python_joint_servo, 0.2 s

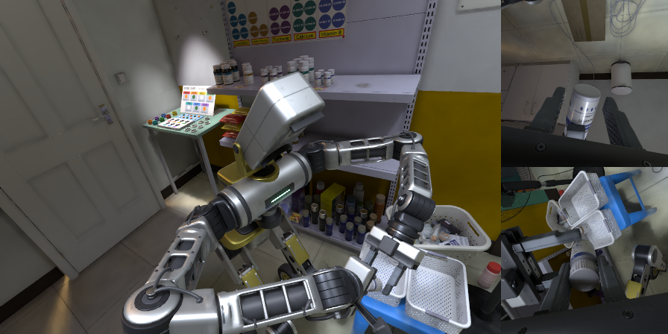R joints 116 41 -113 114 132 -37 52, 393 -2 878, 0 71 -71, 0 -71 -71, 32. L joints 97 48 -95 114 -63 48 140, 400 29 859, 0 -71 -70, 99 -7 7, 50. Torso joints 236. Base. Camera 532 -350 1448, -72 45 -53, 60 78 -15
right.servo_j([2.017, 0.708, -1.978, 1.988, 2.302, -0.652, 0.913])
right.gripper.move(0.032)
left.servo_j([1.684, 0.840, -1.651, 1.988, -1.095, 0.843, 2.451])
left.gripper.move(0.050)
torso.move(0.236)
base.move(0.000, 0.000, 0.000)

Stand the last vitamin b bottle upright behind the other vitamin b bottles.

right.servo_j([2.018, 0.708, -1.979, 1.988, 2.301, -0.652, 0.914])
right.gripper.move(0.022)
left.servo_j([1.692, 0.860, -1.640, 1.991, -1.078, 0.863, 2.440])
